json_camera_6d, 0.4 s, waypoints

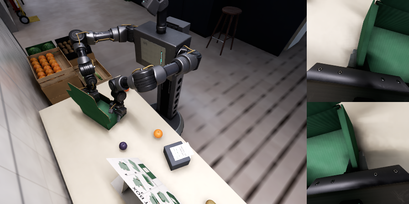R -454 16 1181, -17 80 58, -82 -44 37, 9. L -247 121 1089, -17 81 57, -82 -43 37, 9. Base. Camera 921, 1 -66 -75
{"right": {"position": [-0.454, 0.016, 1.181], "rotation": [-0.550, 0.410, -0.728, -0.819, -0.437, 0.372], "gripper": 0.009}, "left": {"position": [-0.247, 0.121, 1.089], "rotation": [-0.541, 0.406, -0.737, -0.824, -0.431, 0.367], "gripper": 0.009}, "base": [0.000, 0.000, 0.000]}

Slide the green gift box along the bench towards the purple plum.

{"right": {"position": [-0.466, 0.072, 1.138], "rotation": [-0.568, 0.374, -0.733, -0.802, -0.450, 0.392], "gripper": 0.001}, "left": {"position": [-0.265, 0.182, 1.041], "rotation": [-0.563, 0.374, -0.738, -0.805, -0.452, 0.384], "gripper": 0.005}, "base": [0.000, 0.000, 0.000]}
